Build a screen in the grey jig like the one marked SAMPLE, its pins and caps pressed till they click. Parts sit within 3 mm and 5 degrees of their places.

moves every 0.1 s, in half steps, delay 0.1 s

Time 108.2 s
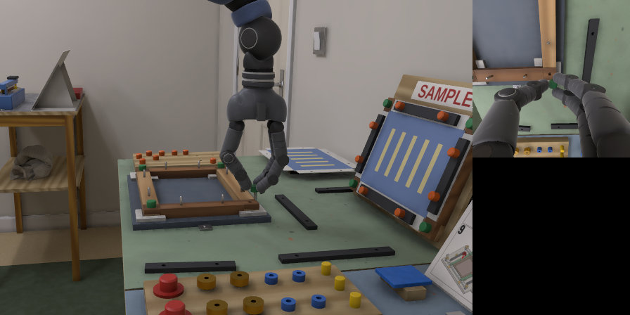C513 R512565479500600500599500516005t500485677i515512678m485512678e427449416

hold
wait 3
R498500504
R497500506
hold
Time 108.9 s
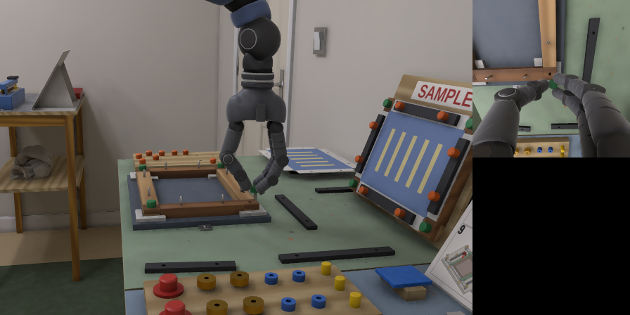C513 R512565480500600500599500515005t500485677i515512678m485512678e427449416

hold
hold
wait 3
R491500511
R484500520
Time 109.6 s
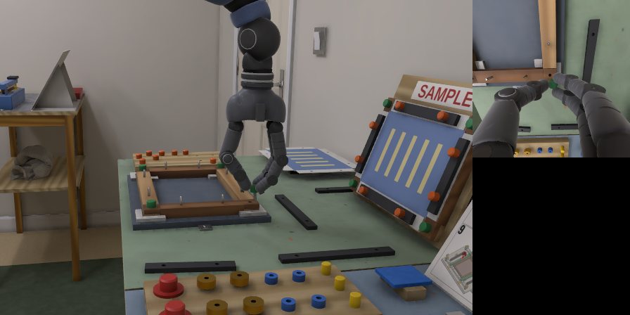C513 R511565480500600500599500515005t500485677i515512678m485512678e427450416

R485502515
R492504505
R498506498
R498510498
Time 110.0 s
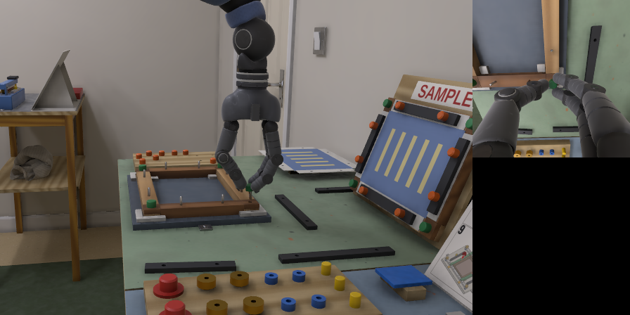C513 R509565482500600500599500516005t500485677i515512678m485512678e427450416

R498510500
R498510500
R498506502
R498504502
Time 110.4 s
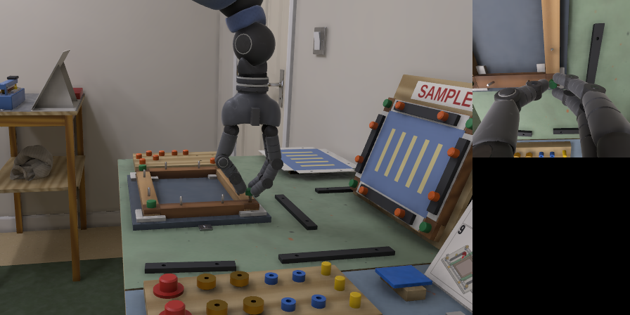C513 R509567482500600500599500515005t500485677i515512678m485512678e428451416

Rt500504498m500498499
hold
hold
Rt500502500i500499500m500499500
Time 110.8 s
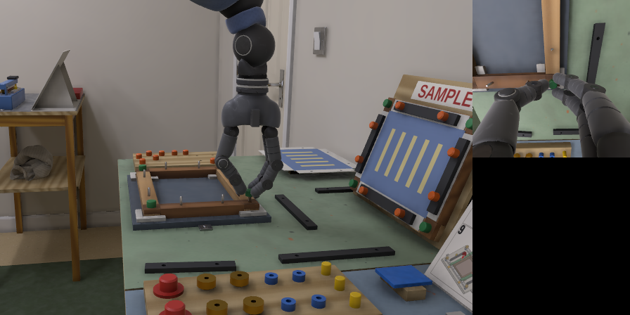C513 R509567482500600500599500515005t500485676i515512678m485512678e428451416

Rt500500501i500499500m500499500
Rt500498500i500502500m500501500
Rt500497500i500503500m500503500
Rt500496500i500505500m500504500
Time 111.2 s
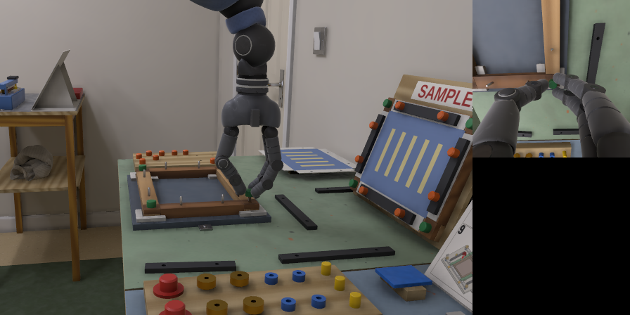C513 R509567482500600500599500515006t500484677i515513678m485513678e428451416

Rt500494500i500508500m500508500
Rt500496500i500506500m500506500
hold
Ri500501500
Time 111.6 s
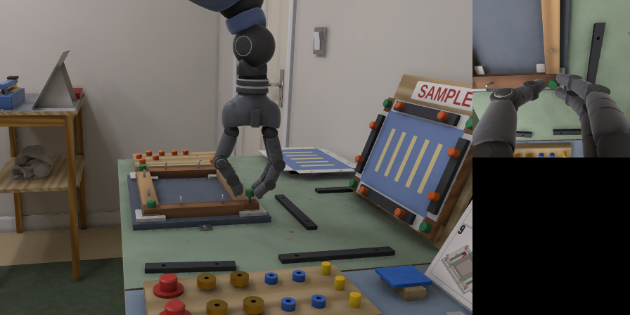C513 R509568482500600500599500515019t500478677i515520678m485519678e428451416

hold
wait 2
R498486502
R500474502
R512476503
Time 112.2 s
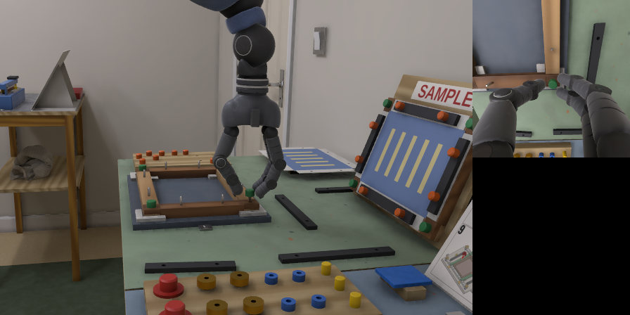C513 R509567482500600500599500515020t500478677i515521678m485521678e428451416

R525488506e509496533
R531498507
R527504506
R514512503
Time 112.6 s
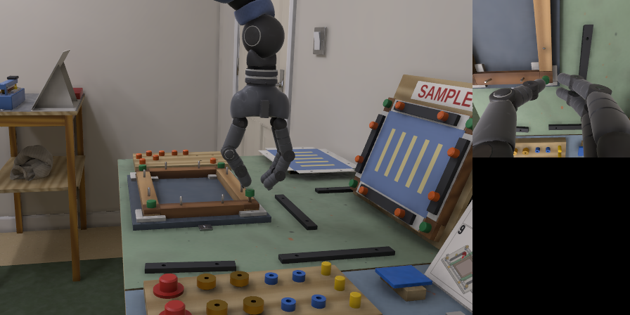C513 R514563483500600500599500515020t500478677i515521678m485521678e428449420

R502518502
R496522502
R496526502
R494524501t500499500
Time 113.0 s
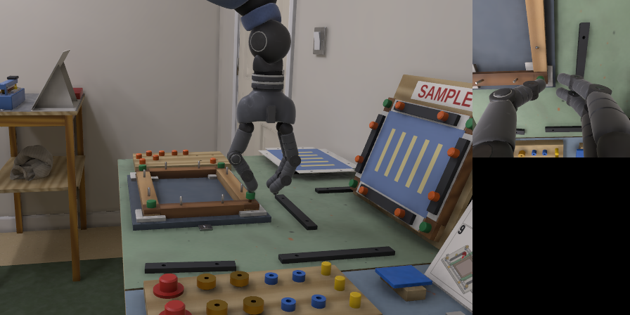C513 R516566483500600500599500515020t500479677i515521678m485521678e430452422

R492526501
R494526501
R496522502t500497502
R496522502t500496503
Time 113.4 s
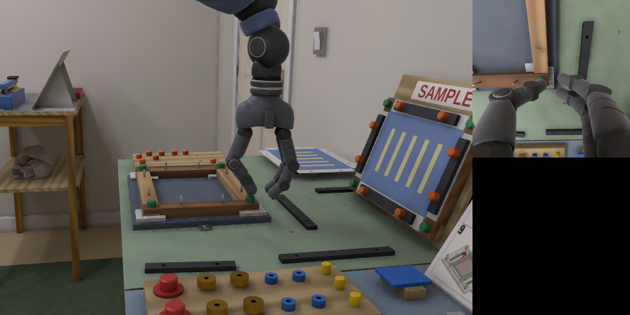C513 R516568483499600500599501515018t500481675i515521678m485521678e430453422

Rt500495503
hold
Rt500494504
R496518502t500493504
R497502508500494498500
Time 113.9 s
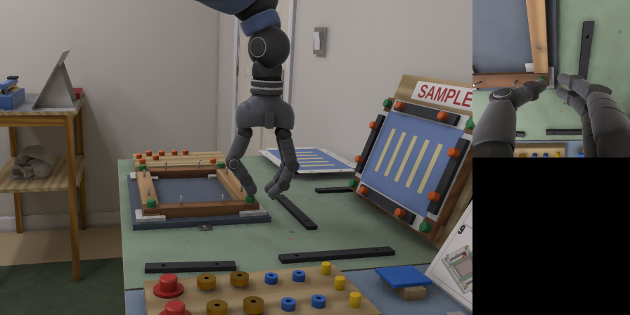C513 R515568483499600500599501515018t500481675i515521678m485521678e430453423

R498486518500486500500t500492504e500484518
R497480532500474502500
R498480540498466502500t500499500
R500490542496464504500t500503498
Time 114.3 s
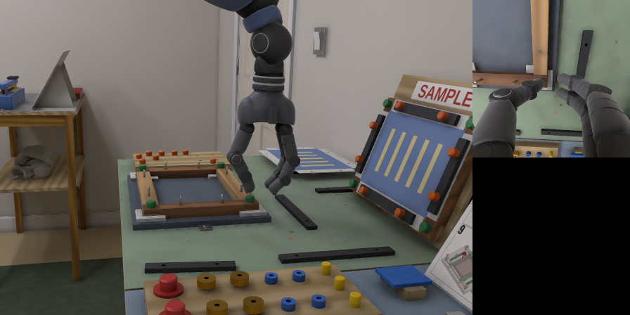C513 R516566486498600500597502526025t500474679i515521678m485521678e430451427

R502498544497462506500t500504498
R502502546497462506500
R502502544496462504500t500502499e505494576
R500500544496462504500
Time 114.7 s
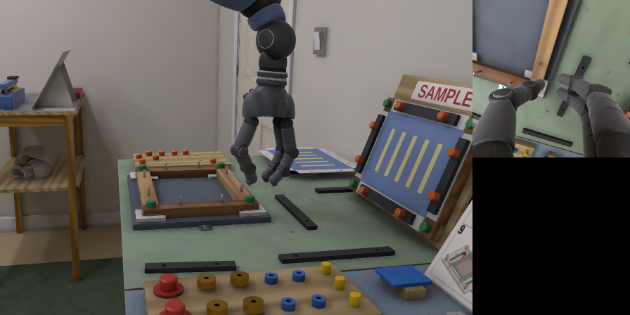C513 R516565495494600497586507551021t500477677i515521678m485521678e432449440

R500500544496462504500
R500502544494462505500
R502504544494462505500
R502502546494462503500
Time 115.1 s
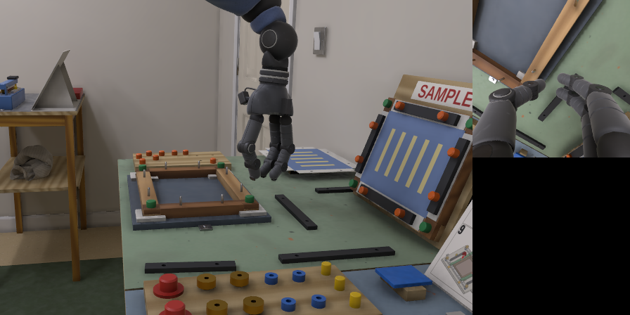C513 R517565504492599492568511573020t500478677i515521678m485521678e432448456

R500502544494462503500
R500500542494462503500
R500502544494464503500e489502577
R500502544494464501500
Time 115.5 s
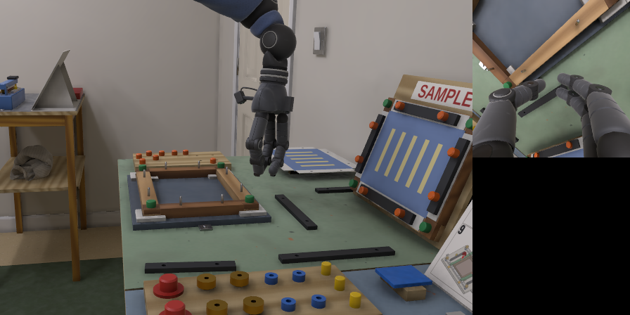C513 R518565513492599486544516588020t500478677i515521678m485521678e431448472

R500502544494462501500e492512565
R500500544494462501500e494518561
R500502542492462501500e491518559
R500504544492462499500e491516555
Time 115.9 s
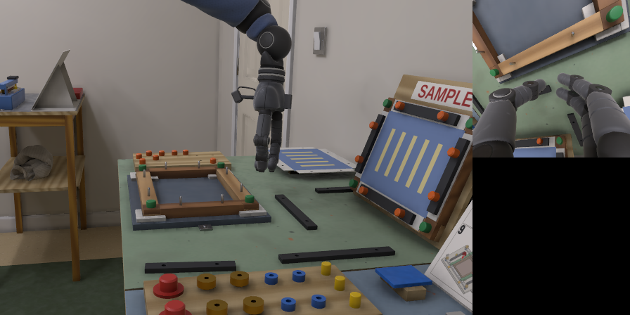C513 R518565522496598480518520596020t500478677i515521678m485521678e429449485

R498502544494462499500e494518547
R498502542494462499500
R500502542494462499500e492512541
R500500542494464499500e493514537
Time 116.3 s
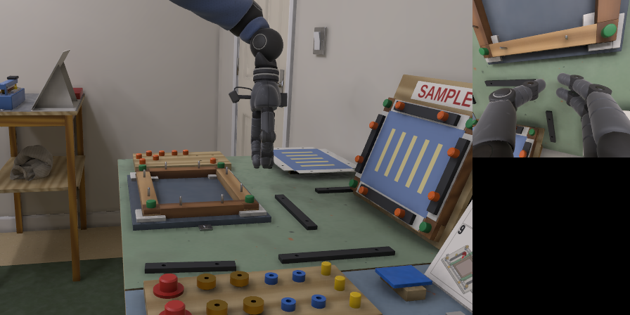C513 R519565531503597475490525596020t500478677i515521678m485521678e427451494

R498502544494464499500e493512529
R500502542494462497500e494508523
R500502542494462497500e493506517
R500500542494462497500e497510512
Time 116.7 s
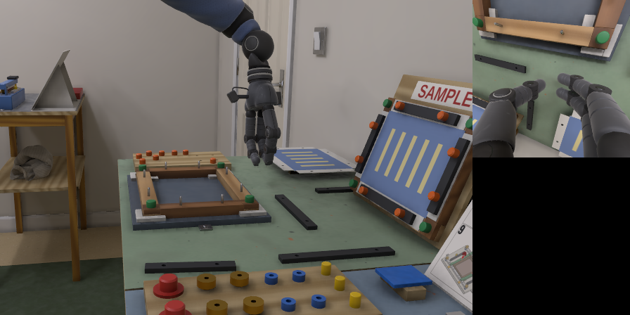C513 R519565540511595472464530588020t500478677i515521678m485521678e425452500

R498500542496462496500e501508506
R498502542495462494500e502506498
R498502542495462494500e500502502
R500502542495462494500e500502502
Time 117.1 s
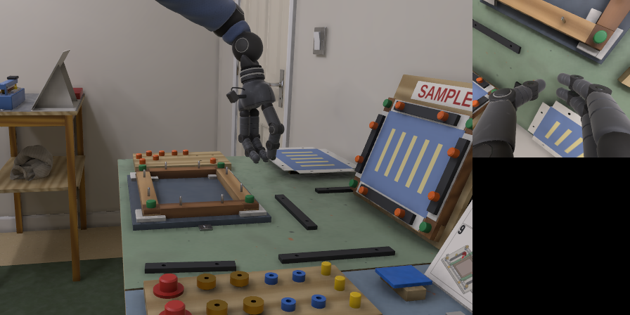C513 R520566549521594473441535573020t500478677i515521678m485521678e425453501

R500502542495462494500e502504496
R500502540497462494500e507506487
R500500540497462494500e508506481
R498500540497462494500e507502483
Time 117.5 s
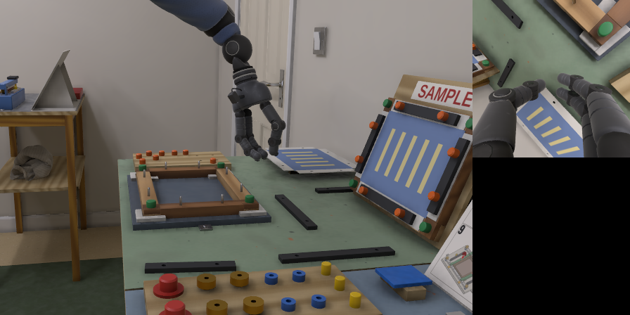C513 R521566558532592477425539553020t500478677i515521678m485521678e425453500

R498502540497462494500e506504481
R500502540499462494500e510508477
R500502540499462494500
R500502540499462494500
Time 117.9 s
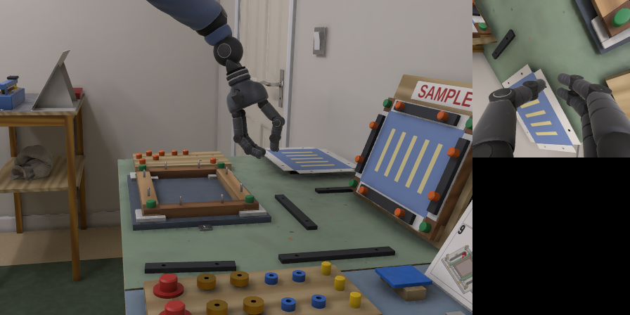C513 R521566567541590485415544529020t500478677i515521678m485521678e426453496

R500502540499462494500
R499502538501462492500
R499502538503462492500e509500469
R499502538503462494500e515514465
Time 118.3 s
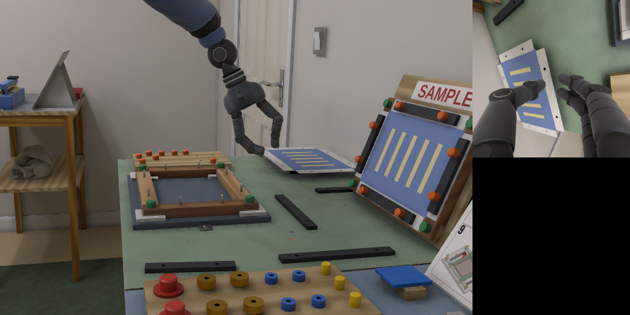C513 R522566576548588497412548504020t500478677i515521678m485521678e427451494

R501504536501464494500e513518469
R501510530502470496500e515528470
R500512524502478496500e516534472
R499508512502488498500
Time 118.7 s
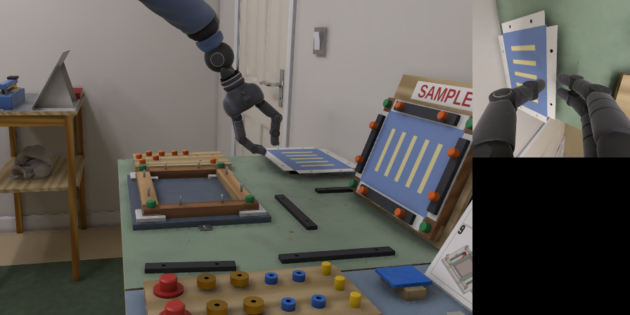C513 R522567584550586510416551482020t500478677i515521678m485521678e429454488

hold
hold
hold
hold
